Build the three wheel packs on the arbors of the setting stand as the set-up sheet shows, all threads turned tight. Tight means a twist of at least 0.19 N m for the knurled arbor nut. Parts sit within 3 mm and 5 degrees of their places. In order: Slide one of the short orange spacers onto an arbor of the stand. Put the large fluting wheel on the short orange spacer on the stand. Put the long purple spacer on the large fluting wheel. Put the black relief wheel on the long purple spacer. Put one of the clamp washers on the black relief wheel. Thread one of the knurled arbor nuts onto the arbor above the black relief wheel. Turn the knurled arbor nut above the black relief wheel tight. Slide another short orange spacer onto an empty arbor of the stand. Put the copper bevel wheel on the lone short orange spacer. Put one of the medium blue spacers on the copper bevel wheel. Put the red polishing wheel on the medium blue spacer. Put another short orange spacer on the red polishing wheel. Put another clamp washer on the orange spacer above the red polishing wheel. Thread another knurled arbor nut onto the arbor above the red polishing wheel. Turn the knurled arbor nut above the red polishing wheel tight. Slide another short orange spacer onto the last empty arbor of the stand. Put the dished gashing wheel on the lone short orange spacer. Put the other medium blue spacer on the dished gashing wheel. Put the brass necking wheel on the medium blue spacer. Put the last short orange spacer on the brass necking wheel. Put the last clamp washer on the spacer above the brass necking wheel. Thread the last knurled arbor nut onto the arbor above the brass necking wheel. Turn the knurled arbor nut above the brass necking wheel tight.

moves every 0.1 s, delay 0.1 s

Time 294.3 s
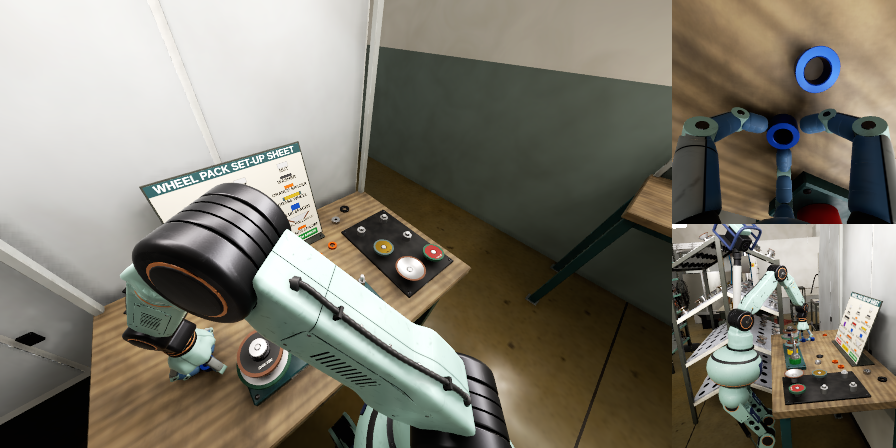C544 R413673293500600500579500562037t500473633i523513633m477513632e470545285 E464544

Rt500498500i496498500m504497500
Rt500500499i498499499m502499499
Rt500502498i495497497m504497497
Rt500505497i494497496m506497496
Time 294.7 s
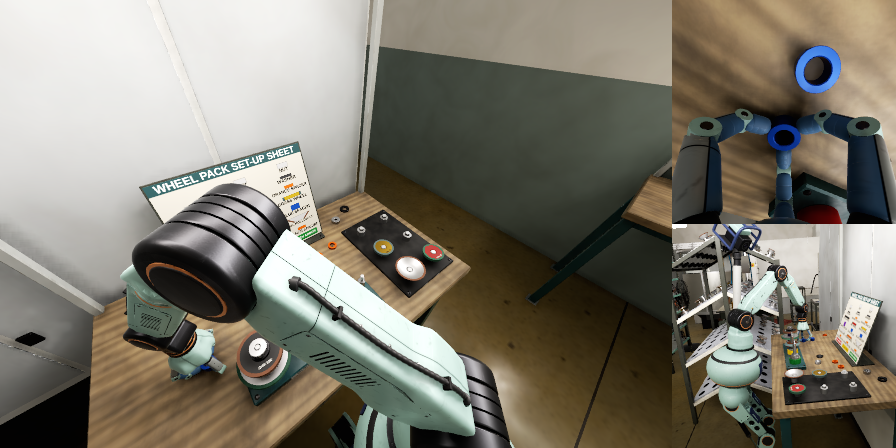C544 R413673293499600500579500562031t500476632i521511633m479512633e470546285 E464544

R500498500t500504498
R500488500
R502475500
R505463501
R509455503
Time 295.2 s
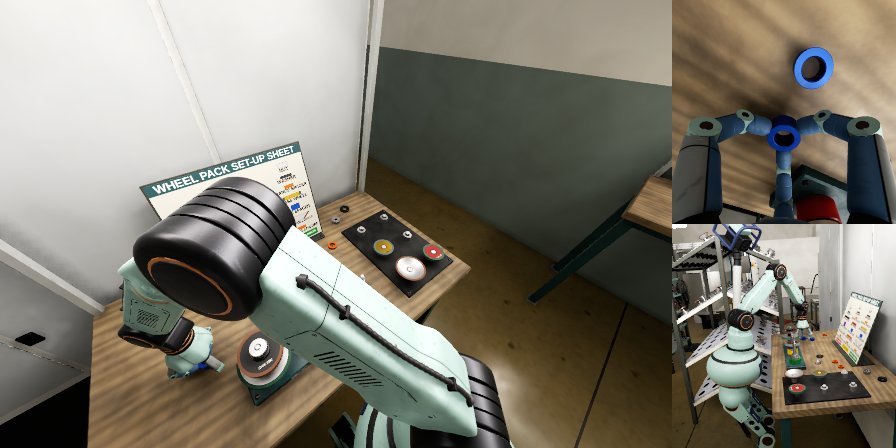C544 R413668293499600500579500562030t500477632i520511632m480511632e473542284 E464544

R516453505
R523455506
R529460508
R535467510
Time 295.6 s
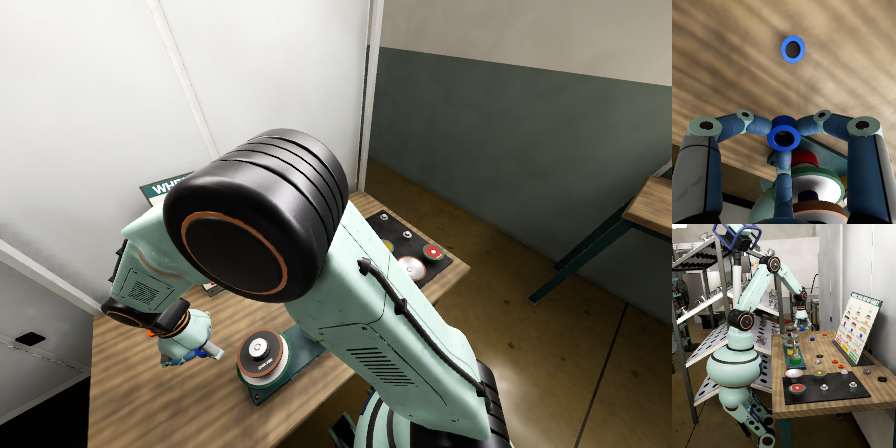C544 R420648295499600500579501562030t500477632i520511632m480511632e486530282 E464544

R541473511
R545478512
R547484513
R548488514
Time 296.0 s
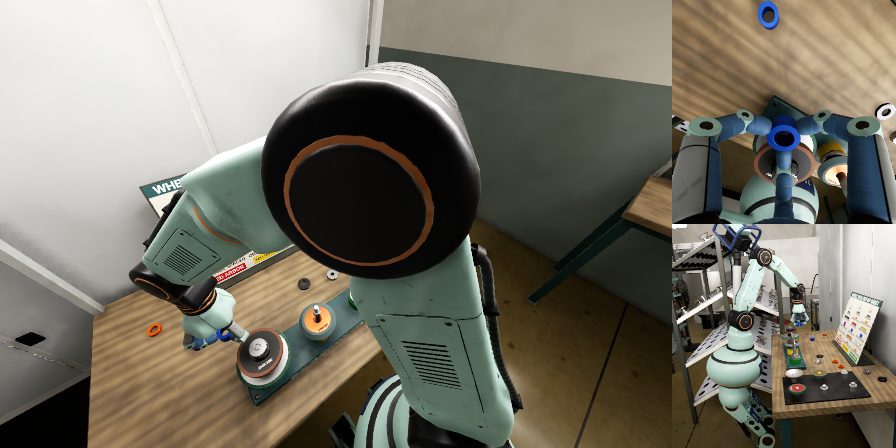C544 R437635300499600500579501562030t500477632i520511632m480511632e504520280 E464544

R549491514
R550493514
R550493514
R549493514
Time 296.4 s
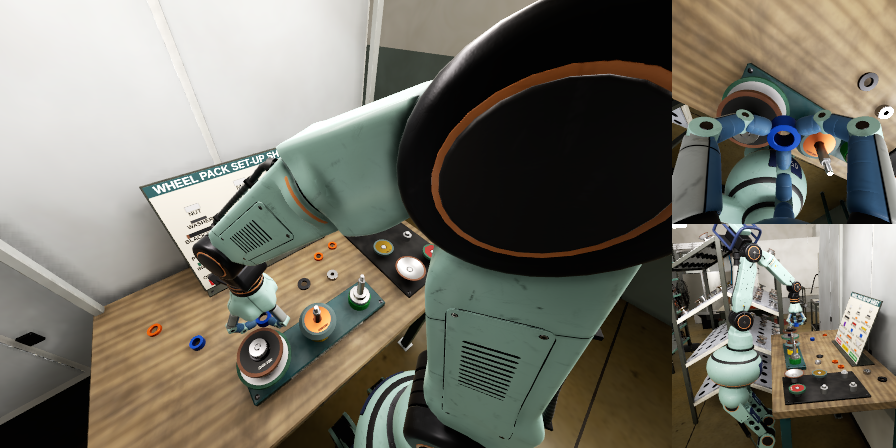C544 R459631306499600500579501562030t500477632i520511632m480511632e521515277 E464544

R548495514
R545498513
R534504510501501499500
R521508506
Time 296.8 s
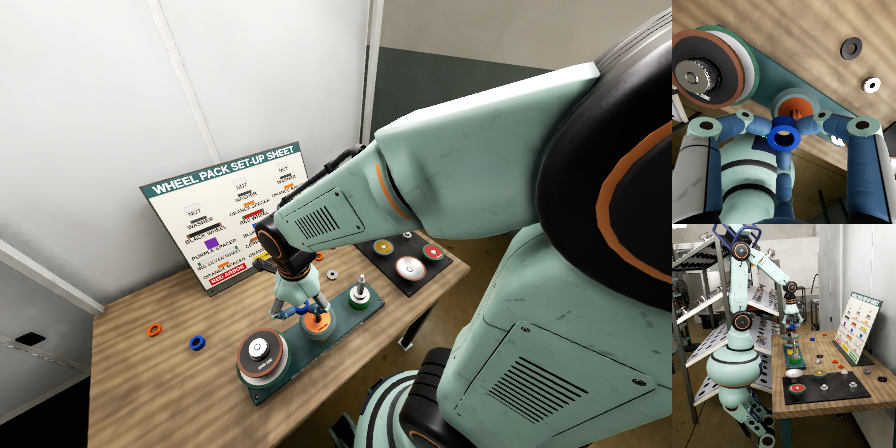C544 R479629311498600499579502562030t500477632i520511632m480511632e533512269 E464544

R509507503
R503502501
R501500501
hold
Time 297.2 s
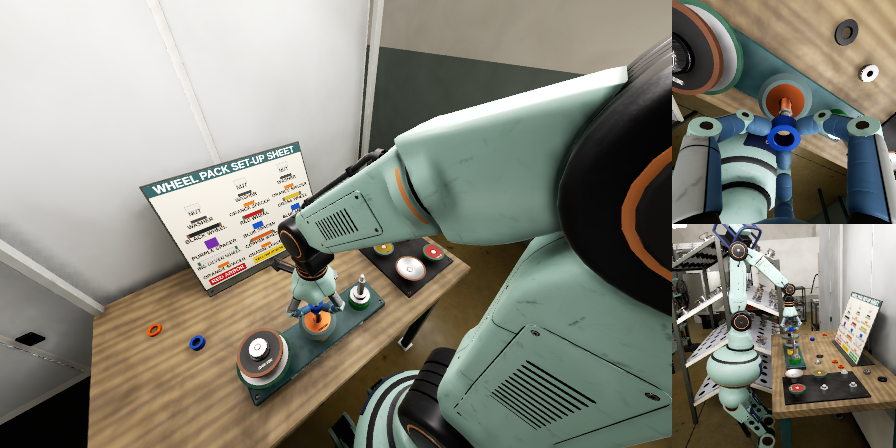C544 R485631313499600500579501561030t500477632i520511632m480511632e534512268 E464544

R499502500
R499509501t500503499i496497497m505497497
R499516502
R499517502
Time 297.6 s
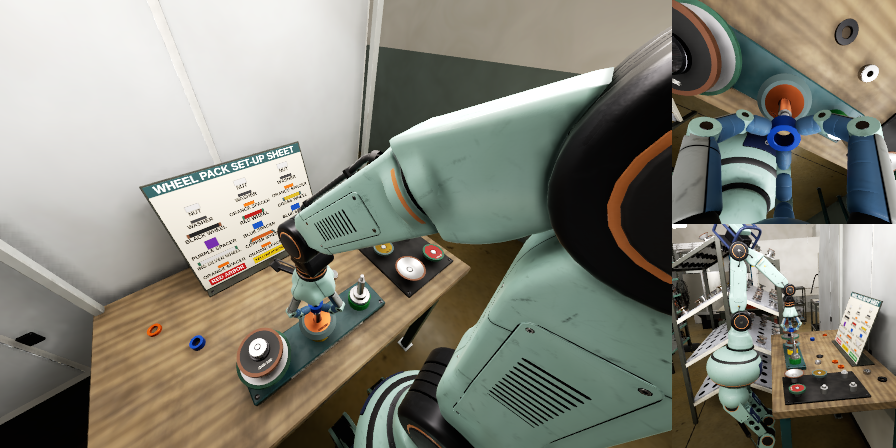C544 R485633313499600500579500561030t500477632i520511632m480511632e533512270 E464544

R500516501
R501515500
R501516499
R500519500
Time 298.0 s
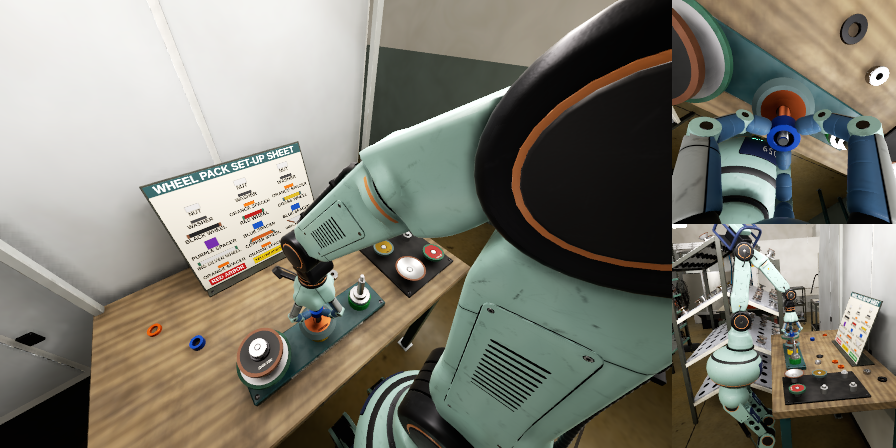C544 R485640313499600500579501561030t500476632i520510631m480511632e528513274 E464544

R500522500
R500519500
R500512500
R501505500
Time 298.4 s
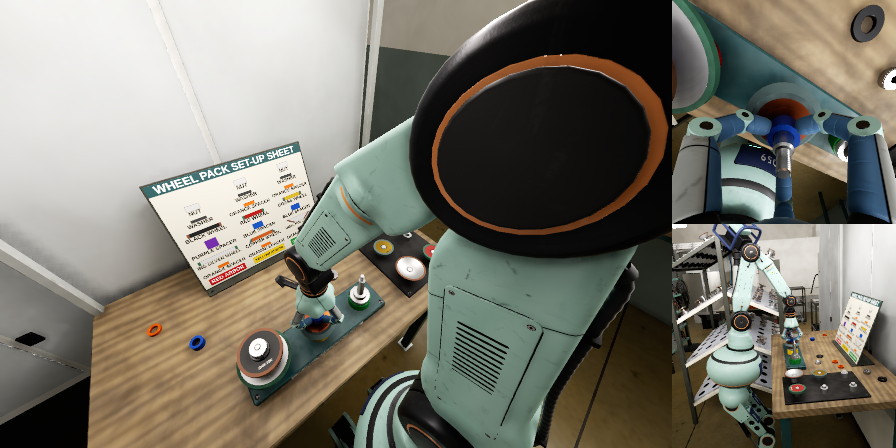C544 R485649313499600500579500561030t500476632i520510631m480511632e522515280 E464544

hold
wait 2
R500500500t500501499i498499499m502498499
R500499500t500499500i499500500m501500500
R500498500t500498500i502501500m498501500
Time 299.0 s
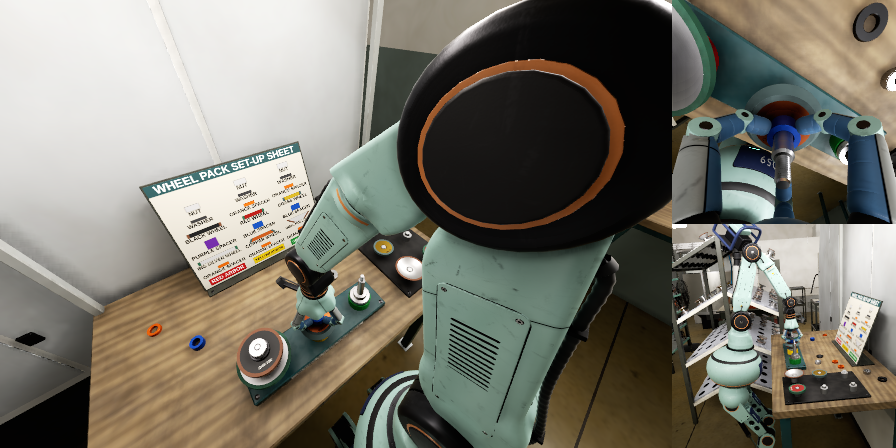C544 R485650313499600500579501561031t500476632i521510631m480511632e521515281 E464544

R500496500t500496500i504502500m497502500
R500486500t500492502i509506504m491506504
R500473500t500488509i518512515m481511515
R500461500t500475514i518512513m481511513
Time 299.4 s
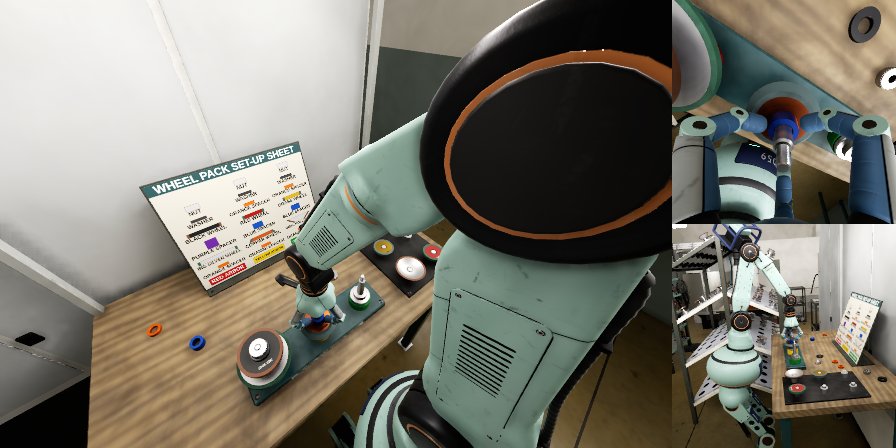C544 R485645313499600500579501561046t500469634i527514635m473515635e524515278 E464544

R503453502500501500500i516510508m484510508
R513455509500503499500m492505502
R525462517499504499500
R535476524499505499500
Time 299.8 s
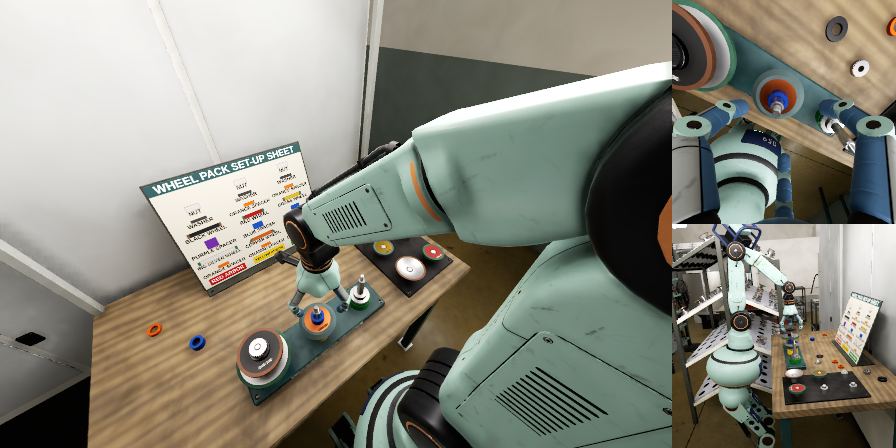C544 R489626316499600501581500559090t500447647i546526646m454526646e536512266 E464544

R541489528500505499500
R544499530500505499500
R546505530500505499500
R546510530501505499500
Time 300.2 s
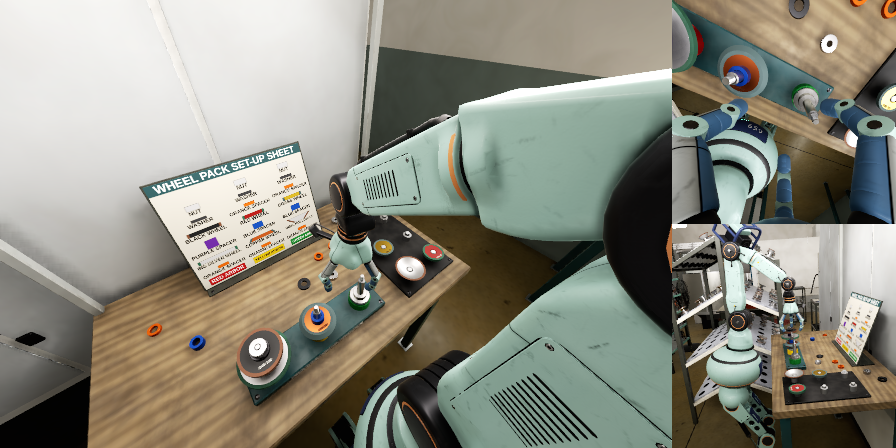C544 R507622328498600499585502553091t500446647i547527646m454527646e536512261 E464544

R545512530501504498500
R545514530501504498500
R544515529501505499500
R545516529500505499500
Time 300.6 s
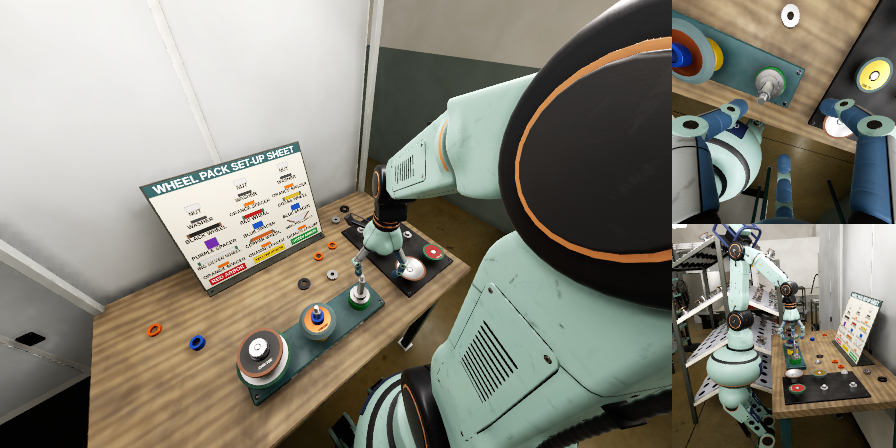C544 R526627341498600500588502547091t500446647i547527646m454527646e531513270 E464544

R545516529500505498500
R545516529501505498500
R545516529501505498500
R544515528501505499500
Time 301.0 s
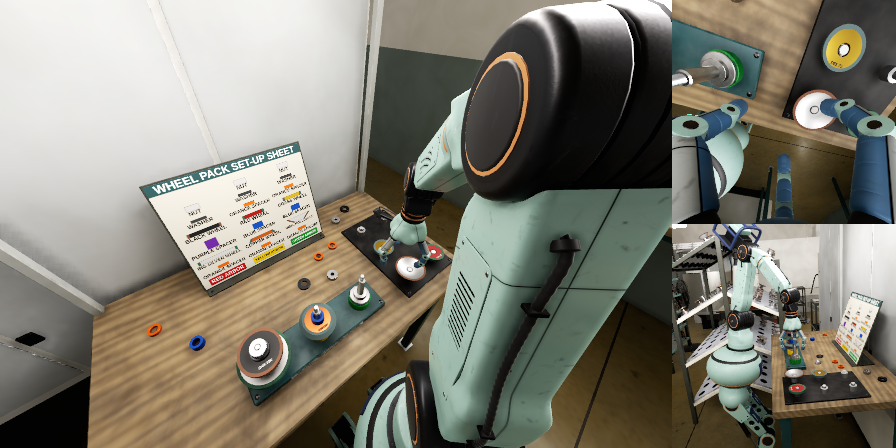C544 R545633353499600500592501540091t500446647i547527646m454527646e532515286 E464544

R544516529501505499500
R544516529500505499500
R545517529500505499500
R544519528501505499500
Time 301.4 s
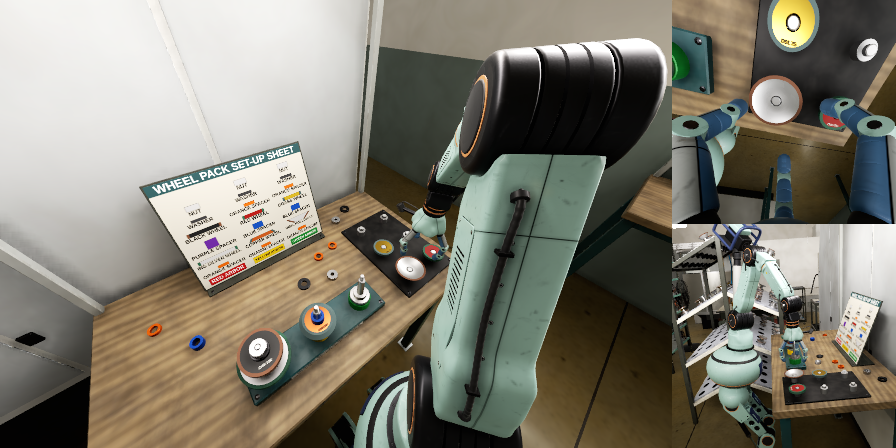C544 R563640366499600499594501533091t500446647i547527646m454527646e540521302 E464544

R543521527501505499500
R539526525501504499500
R533529521500504499500
R522529514500503499500
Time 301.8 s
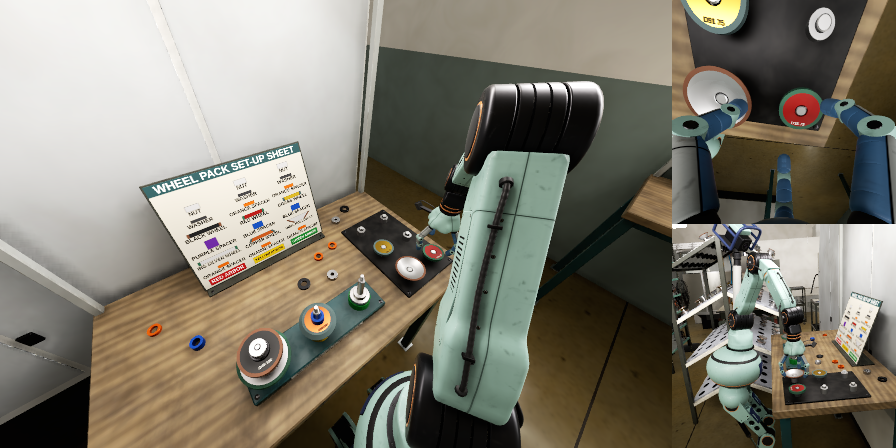C544 R581649377499600500596501526091t500446647i547527646m454527646e550530316 E464544

R511524507501502499500
R504513502
R501505500
hold
